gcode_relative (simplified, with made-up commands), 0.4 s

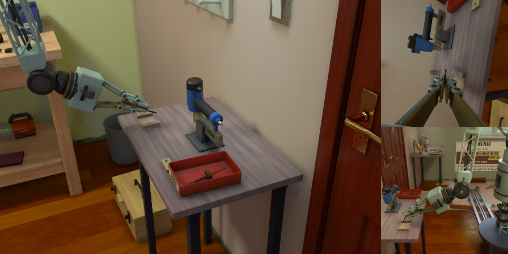R 831 532 79, 88 -3 -47, -47 -2 -88, 3. Base. Camera 538 -681 672, 32 81 -48, 92 -38 -3

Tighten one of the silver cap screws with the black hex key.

G91 G1 X26.4 Y-32.5 Z58.6 A-3.3 B15.1 C5.6 S0.0
